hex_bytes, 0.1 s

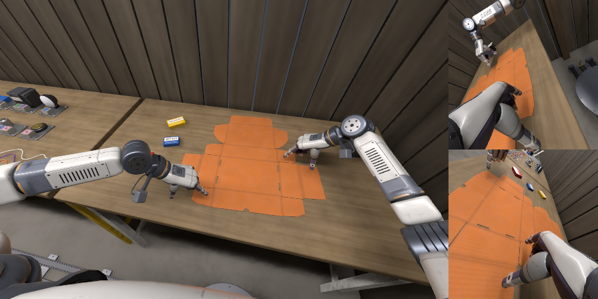R 301 544 436, 0 100 0, -90 0 44, 61, tips 29 0 126, 16 107 123, 6 45 78, -10 40 75, -25 39 72. L -119 543 286, 0 100 1, -100 0 -10, 71, tips 15 12 123, 15 -104 124, 6 -43 75, -10 -40 66, -21 -39 59. Base. Camera 591, 0 74 67, 100 0 0

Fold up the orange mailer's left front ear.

8008008008008008004097C17FC8038008008008008008007FF7FC7E38108027F8800800800800800800420800800800800800800800800800800800800800800800800800800
